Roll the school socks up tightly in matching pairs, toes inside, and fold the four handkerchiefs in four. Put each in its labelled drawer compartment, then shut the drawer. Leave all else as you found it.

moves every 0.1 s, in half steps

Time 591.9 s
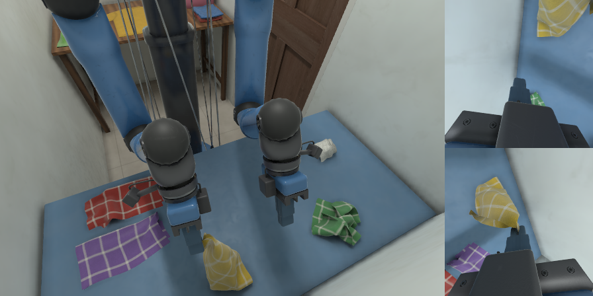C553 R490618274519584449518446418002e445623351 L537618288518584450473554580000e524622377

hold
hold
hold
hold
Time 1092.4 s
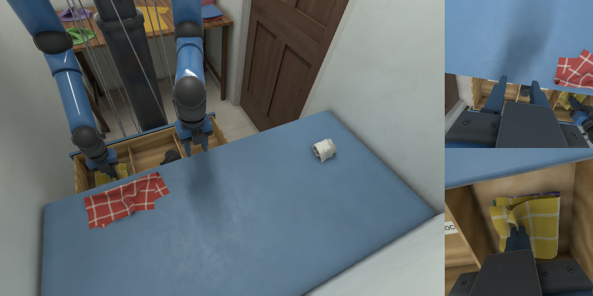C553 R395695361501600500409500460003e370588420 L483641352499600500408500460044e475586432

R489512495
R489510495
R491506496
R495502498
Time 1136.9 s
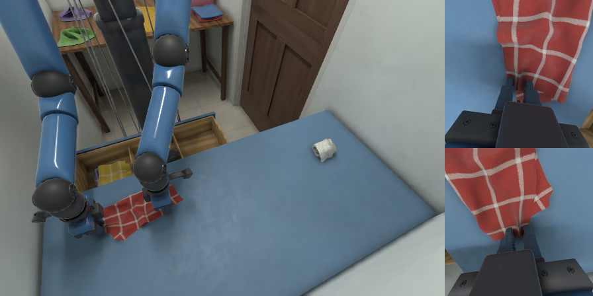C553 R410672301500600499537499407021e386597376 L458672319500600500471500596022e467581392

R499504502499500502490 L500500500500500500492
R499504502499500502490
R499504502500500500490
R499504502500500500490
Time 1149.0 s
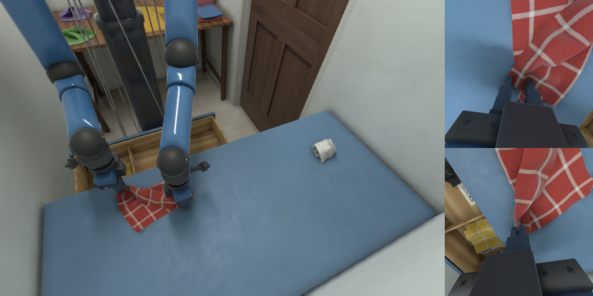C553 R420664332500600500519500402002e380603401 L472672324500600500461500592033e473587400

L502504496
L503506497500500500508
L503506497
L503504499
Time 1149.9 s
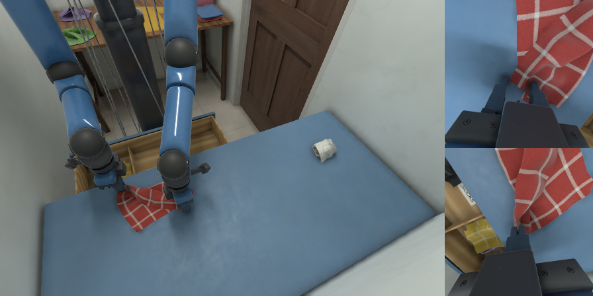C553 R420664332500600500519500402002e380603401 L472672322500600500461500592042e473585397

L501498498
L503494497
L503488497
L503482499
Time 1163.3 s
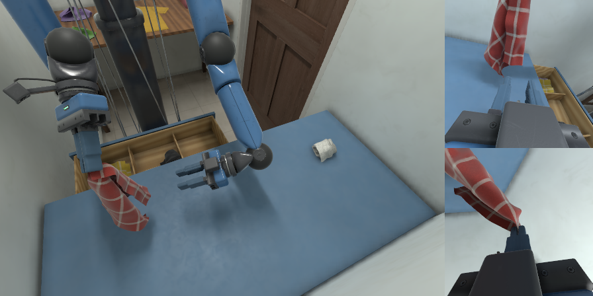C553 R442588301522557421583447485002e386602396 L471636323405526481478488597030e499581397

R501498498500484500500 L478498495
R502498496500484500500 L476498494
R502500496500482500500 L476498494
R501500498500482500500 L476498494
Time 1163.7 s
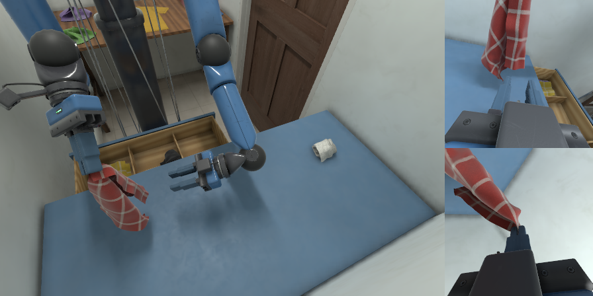C553 R442588301532557424585447496002e385603396 L466636322405526481478489597030e496583398

R501498498500484500500 L478496495
R501498498498486499500 L481496494
R501498498498490499500 L485498495
R500500500500492500500 L490498498
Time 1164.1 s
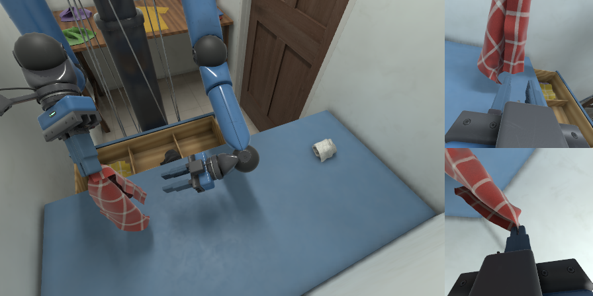C553 R442588300540556428584447505002e383603396 L462635321405526481478488597030e493584398

R500500500 L496498500
hold
hold
hold
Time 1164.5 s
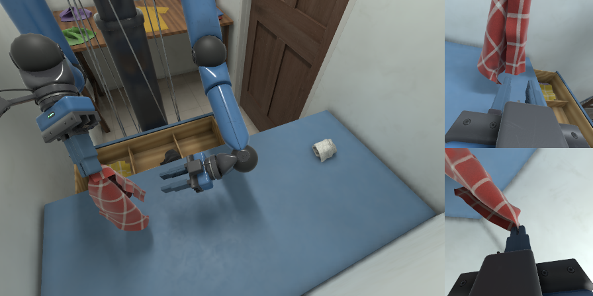C553 R442588300541557428584447506002e383603396 L462635321405526481478489597030e493584399

hold
hold
hold
hold
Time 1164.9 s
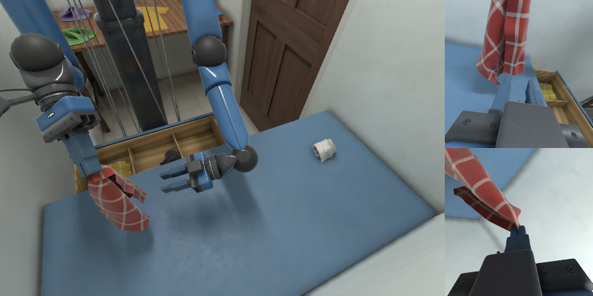C553 R442588300541557428584447506002e383603396 L462635321405526481478488597030e493584399

hold
hold
hold
hold
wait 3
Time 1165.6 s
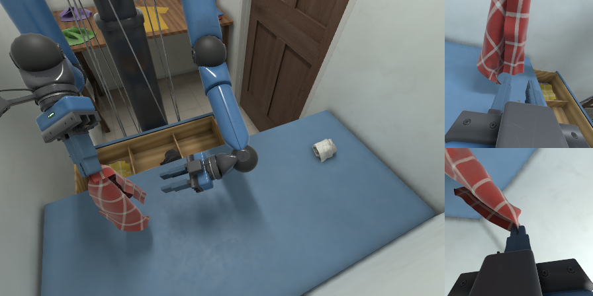C553 R442588300541557428584447506002e383603396 L462635321405526481478488597030e493584399

hold
hold
hold
hold
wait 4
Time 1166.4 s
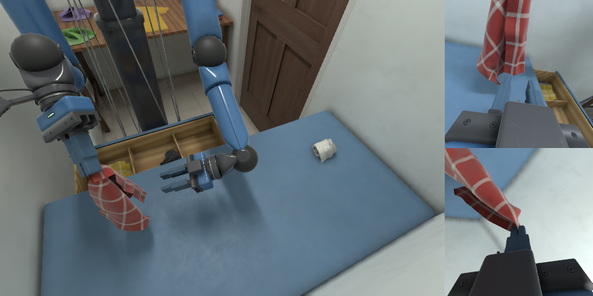C553 R442588300541557428584447506002e383603396 L462635321405526481478488597030e493584399

hold
hold
hold
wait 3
R500500500500502500500 L498500504500498500500
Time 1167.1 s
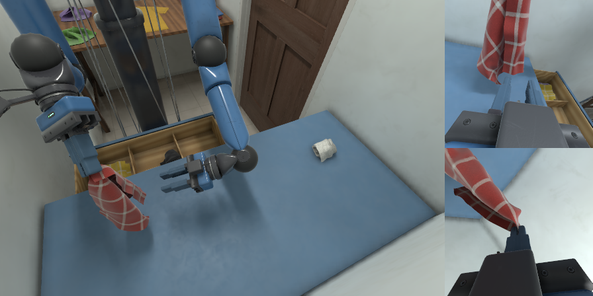C553 R442588300541557428584447506002e383603396 L462635321405526481477489597030e493584399

R502500501500506500500 L497498507500494500500
R502498501500510500500 L495498511499492502500
R503498499500512500500 L494496513499490502500
R504500500499516502500 L493496516501486503500
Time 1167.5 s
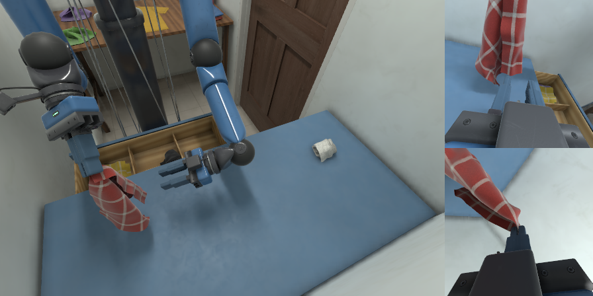C553 R443588300535557425585447499002e384602396 L460634323407525474471488595030e490590406

R503502499499518502500 L492496518501486503500
R503502499500516500500 L494496517501486503500
R503500499500516500500 L493494515501486503500
R503500499500518500500 L493494515499486502500
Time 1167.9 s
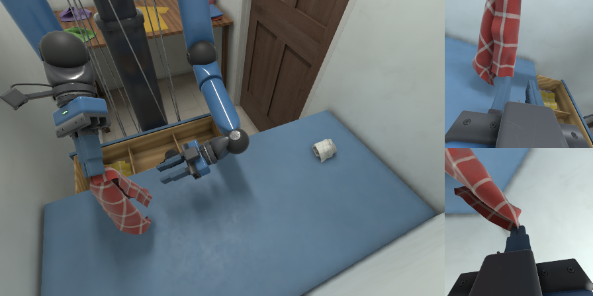C553 R443588300525557422584447489002e387602395 L459634326409524466462487592030e486596418

R504500500500518500500 L493496515499486502500
R503500499500518500500 L493496515501484503500
R503500497500518500500 L494496513500484504500
R503502499500516500500 L495496511500486504500
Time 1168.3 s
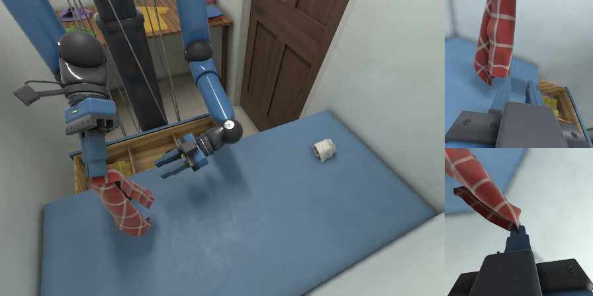C553 R444589299513557419582447476002e390601393 L458633330414522454451486586030e482600429

R503500499500516500500 L494496508501486503500
R503500499500518500500 L495498506499486502500
R503502499502518501500 L498498505499486502500
R504502500502516501500 L498496505501486503500
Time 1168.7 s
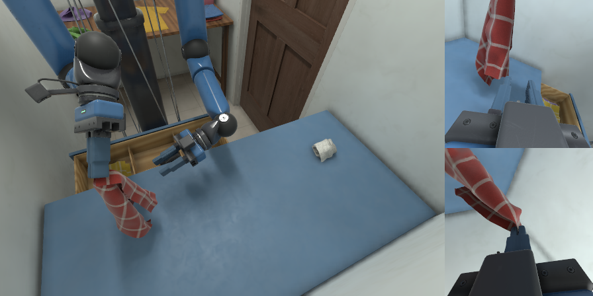C553 R445589299502557418578447466002e394600392 L457632331419521445442485580030e479602436

R503500499500518500500 L498498504501486503500
R503500499500518500500 L498498499501486503500
R503500499500518500500 L499498497499484502500
R503500499500518500500 L499498497499484502500
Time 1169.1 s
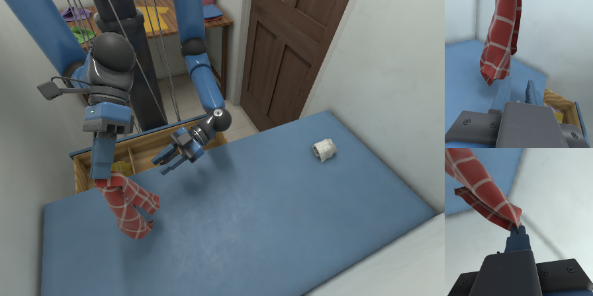C553 R446589299491557418572447455002e398599390 L457632331426520436433484573030e477603442

R503500499500516500500 L497496497501486503500
R503502499500516500500 L495498496501486503500
R503500499500518500500 L495498496499484502500
R503500499500518500500 L494498495501484503500
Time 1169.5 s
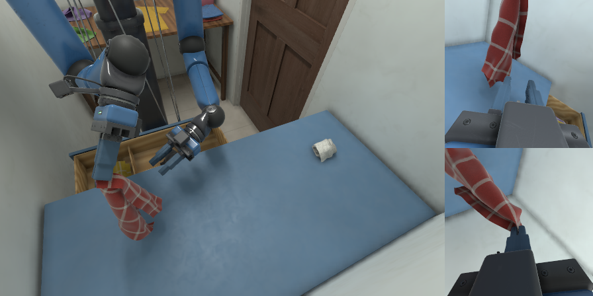C553 R446590298480557420566447446002e403597387 L456631330433519428426482564030e475604447

R504500500500518500500 L494498493501486503500
R503500499500518500500 L493500492499486502500
R503500497500516500500 L492500494499484502500
R503502497500516500500 L490498493502484501500
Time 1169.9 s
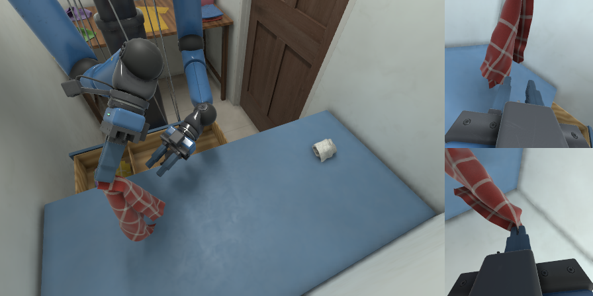C553 R447590298470557423558447438002e407594385 L454631328442518421419481555030e474604451

R503500499500518500500 L490498493502486501500
R504500500500518500500 L490498493501486503500
R504500500500518500500 L489498491501484503500
R503502499500516500500 L489498491499484502500
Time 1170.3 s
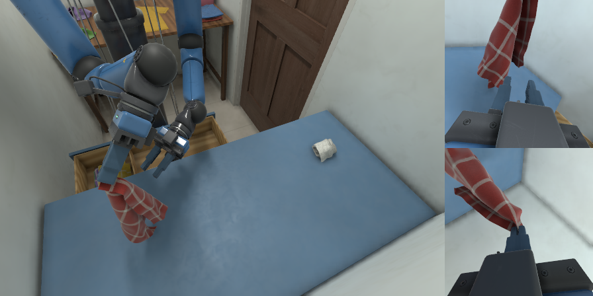C553 R448590298459556428549447431002e412591382 L452631326451518415413479545030e473604454

R503502499501516498500 L489500491499486502500
R503500499501516498500 L488500492501488503500
R503498499500514500500 L490498493501488503500
R503500499500512500500 L494498495499490502500
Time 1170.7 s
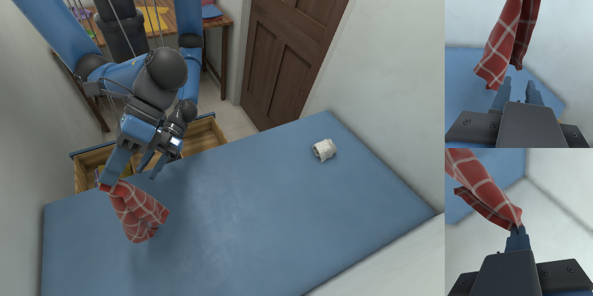C553 R449590297452557433541447426002e416588379 L449631324459518410410477537030e473604455

R503500499500508500500 L495498496500494500500
hold
L498498499
hold
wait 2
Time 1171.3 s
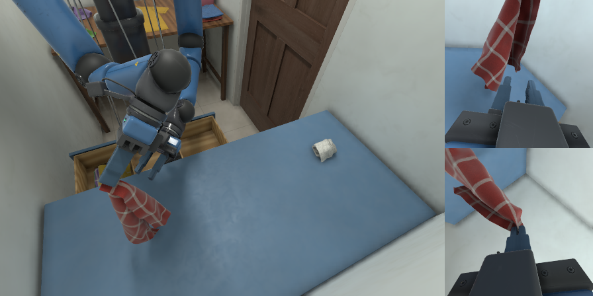C553 R449590297450557434539447425002e418587378 L449631324461518410409477535030e473604455

hold
hold
hold
hold
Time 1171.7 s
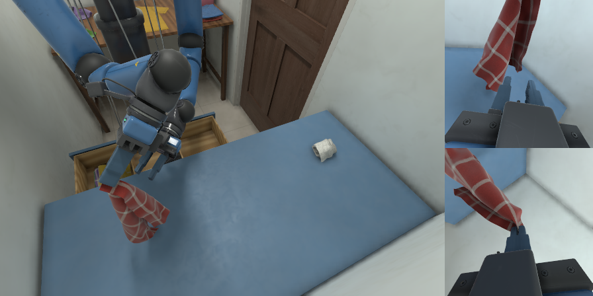C553 R449590297450557434539447425002e418587378 L449631324461518410409477535030e473604455

hold
hold
hold
hold
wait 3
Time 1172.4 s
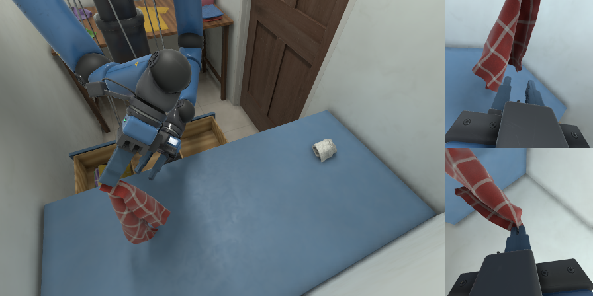C553 R449590297450557434539447425002e418587378 L449631324461518410409477535030e473604455

hold
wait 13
L498498495
L494498489
L490496482
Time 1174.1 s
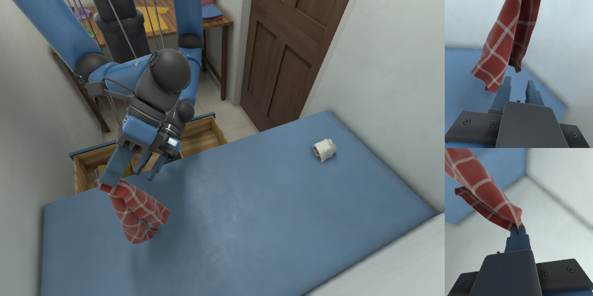C553 R449590297450557434539447425002e418587378 L448630323461518410409477535030e473604454

L489496480
L489496475
L488496473
L486496472
